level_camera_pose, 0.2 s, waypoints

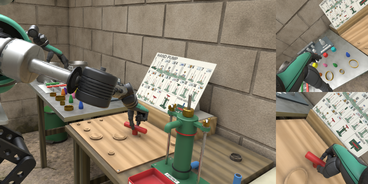R 16 452 1007, 2 100 1, 60 -2 80, 8, tips 15 30 124, 15 63 125, 6 44 70, -10 40 62, -21 40 55. L -440 259 1294, 0 100 0, -81 0 -59, 96, tips 15 12 123, 21 -106 124, 4 -106 125, -12 -107 122, -28 -104 102. Camera 501, 2 27 96, 100 -6 0
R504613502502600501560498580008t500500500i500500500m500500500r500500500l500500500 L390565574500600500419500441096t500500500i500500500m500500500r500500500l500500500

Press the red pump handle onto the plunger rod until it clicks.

R504605501502600501560498580000t502520493i504481493m500500497r500500497l501500499
